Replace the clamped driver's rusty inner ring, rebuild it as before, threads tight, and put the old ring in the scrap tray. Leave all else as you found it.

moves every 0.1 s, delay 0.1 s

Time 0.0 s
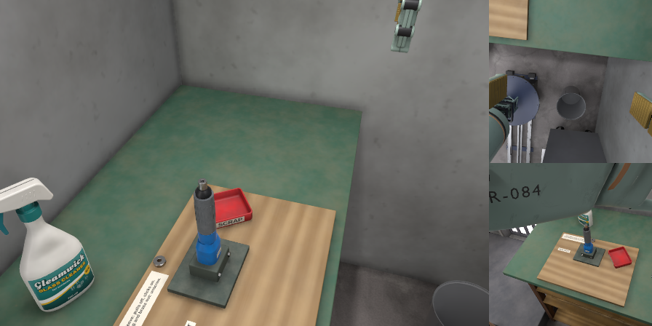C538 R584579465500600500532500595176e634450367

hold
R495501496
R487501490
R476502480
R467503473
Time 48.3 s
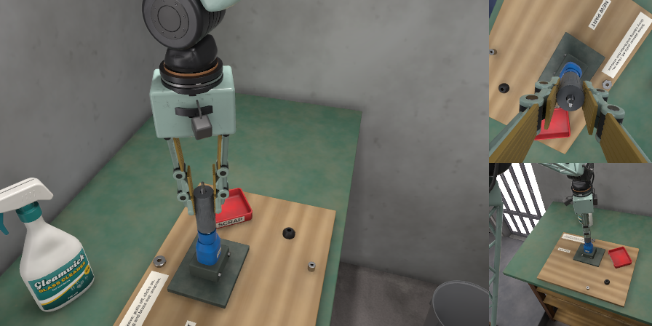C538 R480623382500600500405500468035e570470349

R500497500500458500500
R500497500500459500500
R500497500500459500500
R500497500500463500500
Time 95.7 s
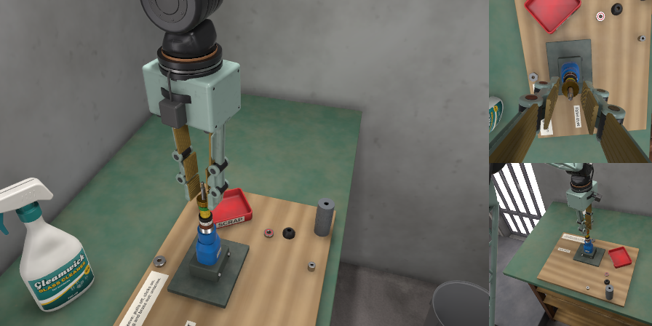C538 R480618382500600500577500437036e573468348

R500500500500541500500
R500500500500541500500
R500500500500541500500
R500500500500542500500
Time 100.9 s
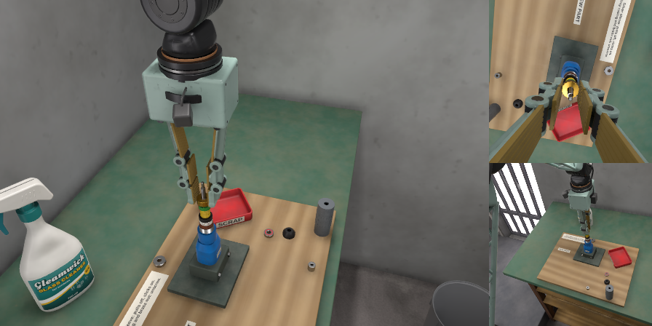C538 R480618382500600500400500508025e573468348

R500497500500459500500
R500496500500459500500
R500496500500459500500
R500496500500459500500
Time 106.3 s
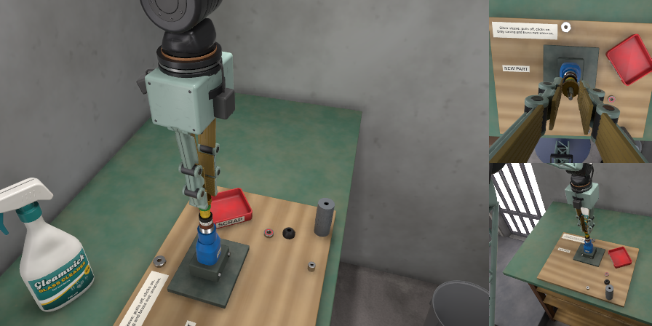C538 R480618382500600500525500597025e573468348

R500499500500459500500
R500499500500459500500
R500500500500459500500
R500500500500459500500
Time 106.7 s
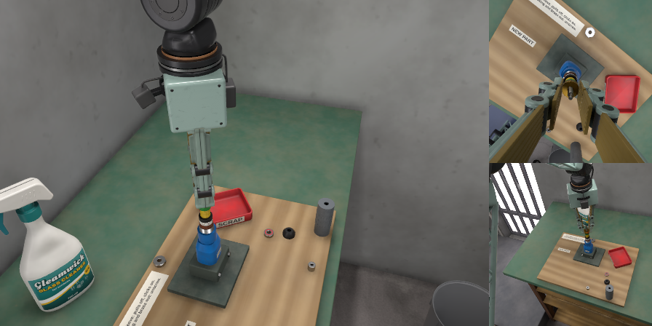C538 R480618382500600500465500594025e573468348

R500499500500459500500
R500499500500459500500
R500499500500460500500
R500500500500460500500
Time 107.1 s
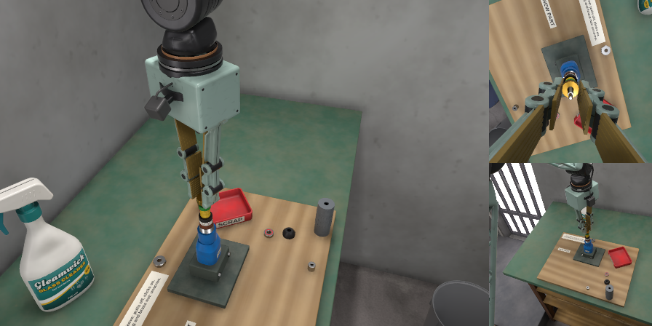C538 R480617382500600500414500552025e573468348

R500500500500459500500
R500500500500459500500
R500499500500459500500
R500499500500459500500
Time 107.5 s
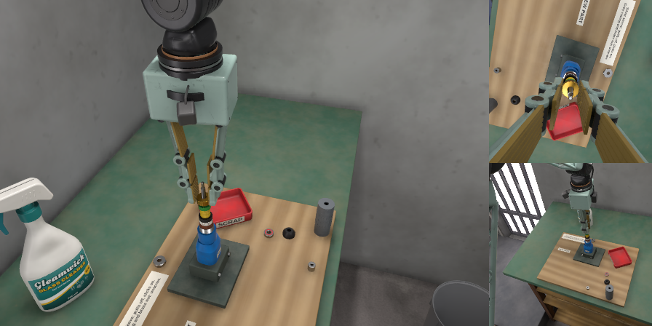C538 R480617382500600500400500501025e573468348

R500499500500459500500
R500500500500459500500
R500499500500460500500
R500499500500460500500
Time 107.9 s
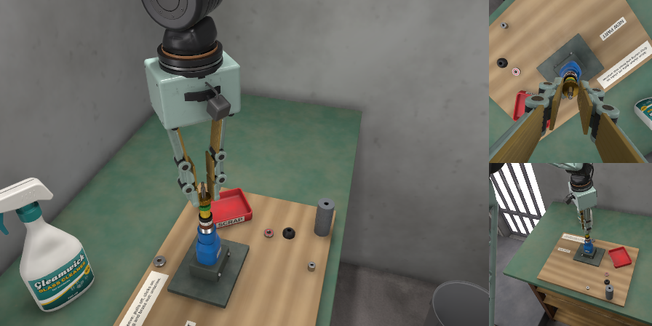C538 R480617382500600500417500444025e573468348

R500499500500459500500
R500500500500466500500
R500500500500482500500
hold
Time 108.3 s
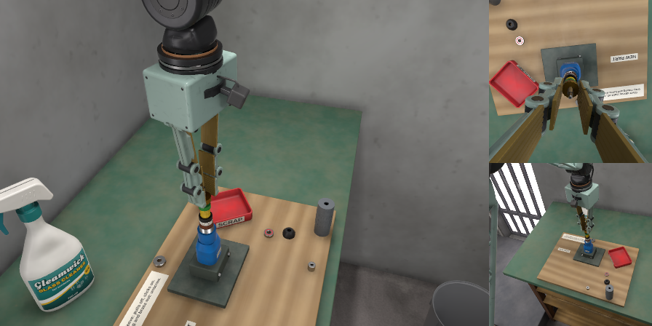C538 R480617382500600500450500413025e573468348

hold
R500489500500517500500
R500476500500534500500
R500463500500541500500
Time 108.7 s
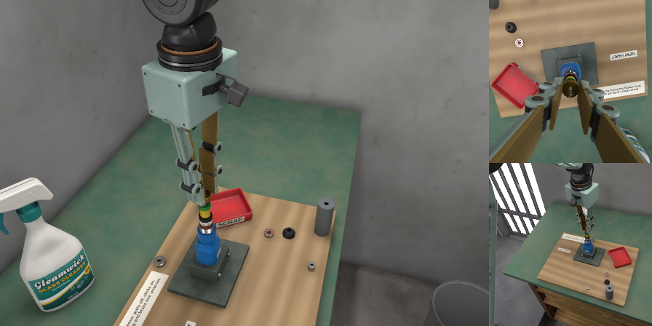C538 R480610382500600500426500433025e575466347

R501462500500540500500
R505471501500540499500
R512485502499540499500
R524503504499540499500
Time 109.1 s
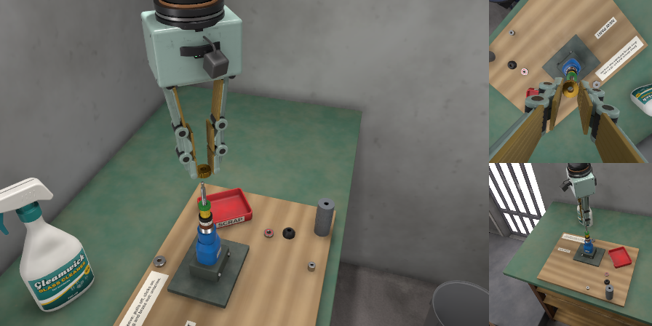C538 R482600382500600500402500478025e581462345

R536515505500541500500
R543526505500541500500
R545532506500540499500
R542536506500540499500
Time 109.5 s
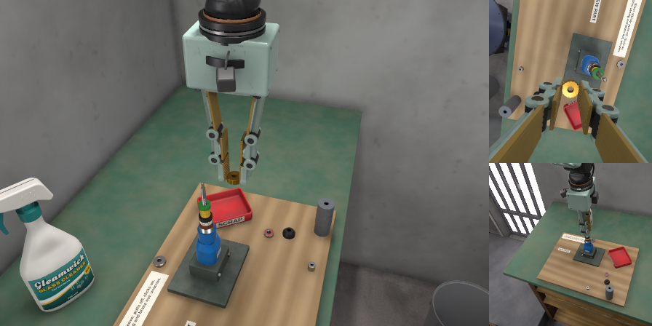C538 R499610384499600500407499537025e590458346

R539539505500540498500
R536543505500540498500
R533545505500540499500
R529547504500541499500
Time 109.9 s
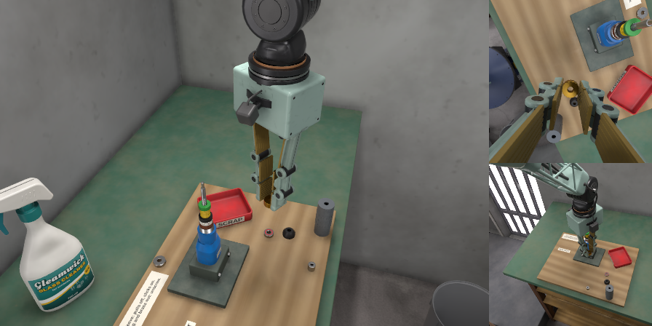C538 R514628386499600499444500583025e590459350

R525549503500541499500
R520552503501540499500
R517553503501539499500
R512552502501538500500
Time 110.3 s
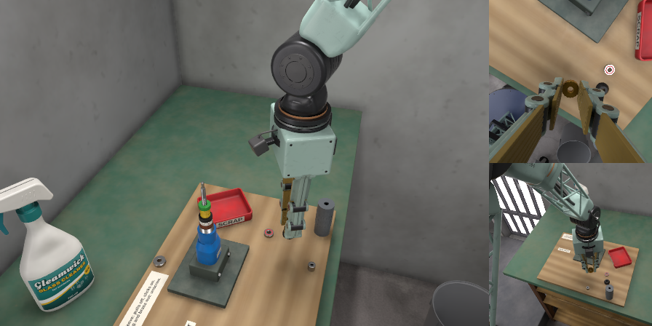C538 R523650387500600500500500600025e580466358

R508550501500534500500
R504541500500521500500
R502529500
R501515499
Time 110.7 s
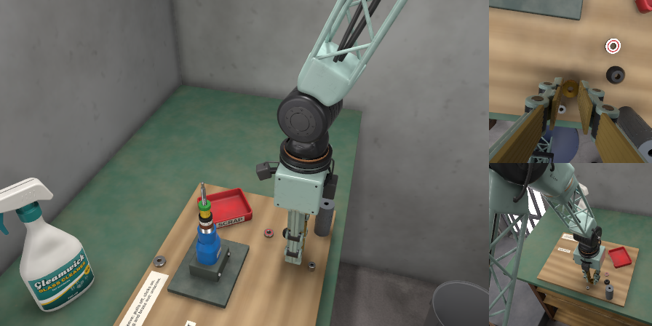C538 R526668388501600499532501595000e569476365

R500507500
R500505500
R500505500500500500540
R500505500500500500539
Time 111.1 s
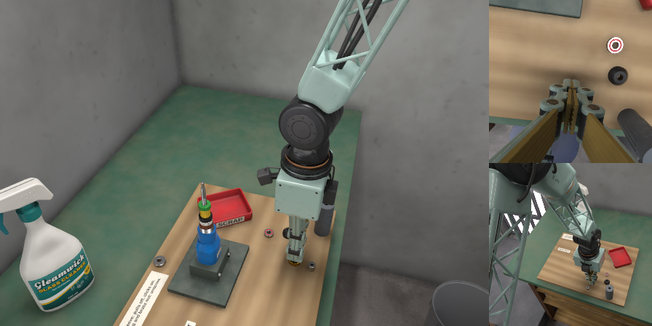C538 R526668388500600500532500595000e569476365

hold
hold
R500504500
hold
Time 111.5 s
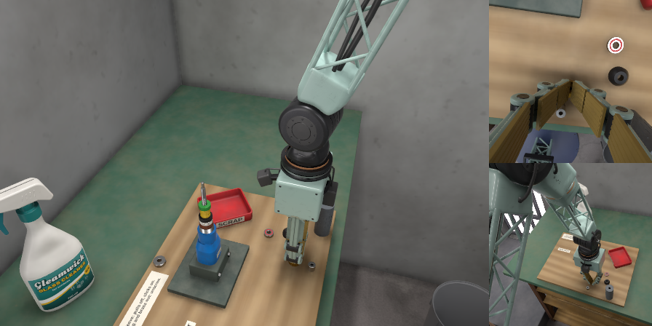C538 R526669388500600500532500595038e569476365

hold
hold
hold
hold
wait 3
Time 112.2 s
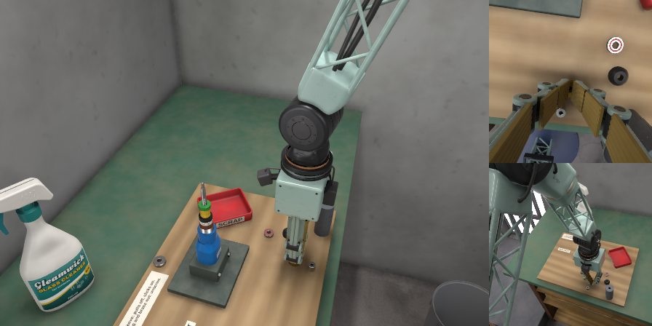C538 R526669388500600500532500595037e569476365

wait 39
R500501500
R500498500
R500494500
R500490500
R500487500
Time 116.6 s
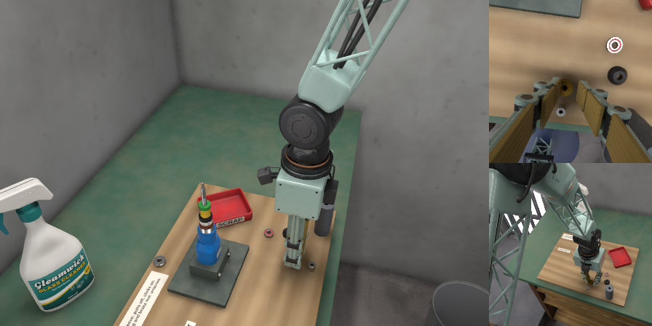C538 R526667388500600500532500595045e570475364

R500484500
R500488500
hold
hold
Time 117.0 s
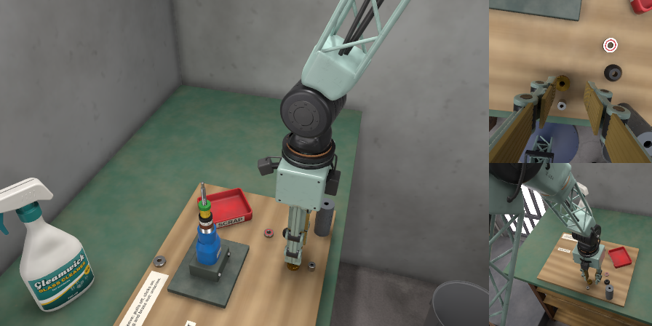C538 R526662388500600500532500595045e574472362

hold
hold
R498491499
R494480497
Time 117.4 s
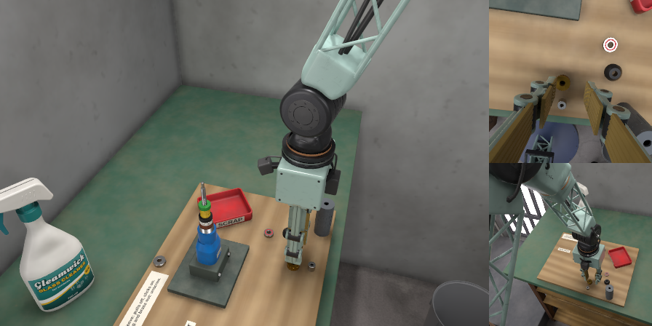C538 R526662388500600500532500595045e574471362

R486468494
R478462491500500500503
R472459489
R468459488
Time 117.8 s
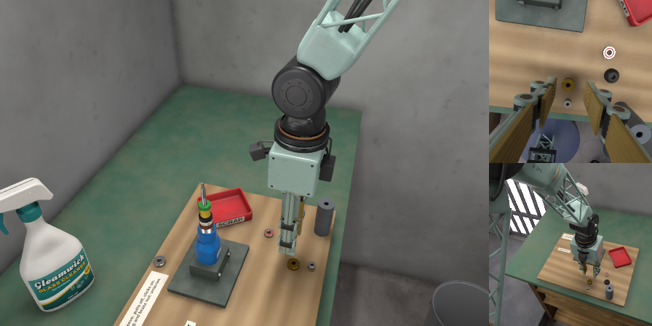C538 R519648385500600500532500595047e580465354

R463461489
R461462490
R459465492
R456469494
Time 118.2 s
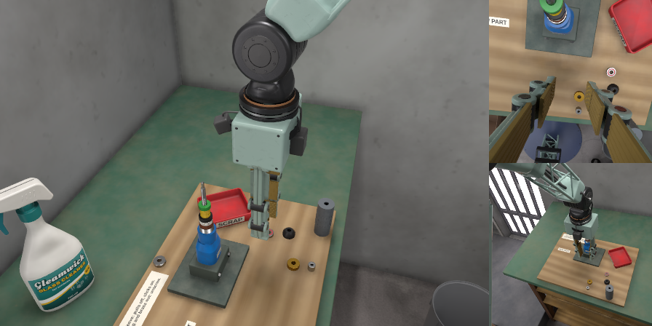C538 R504631381500600501532499595048e581463348

R453476498
R453483502
R462492505
R474499506
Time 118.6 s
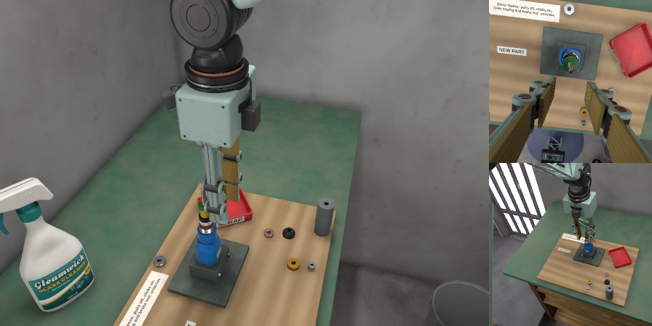C538 R485621380501600500532500595048e573468348

R486502504
R495502502
hold
hold
